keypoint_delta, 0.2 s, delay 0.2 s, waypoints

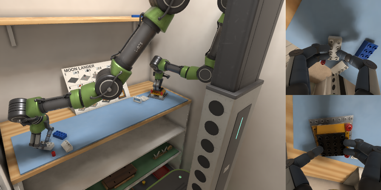R 134 561 1259, 2 100 0, -42 1 -91, 45, tips 0 -32 127, 12 30 129, -12 30 129. L -437 585 653, 0 100 0, 18 0 98, 14, tips 0 16 130, 12 -16 131, -12 -16 131. Base. Camera 626, 1 44 90, 100 -3 0

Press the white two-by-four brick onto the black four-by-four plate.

R500490502504500500500498492t500500503i500501502m500501503 L552468554497501485502500513t500493496i500504498m500504498 B500501500
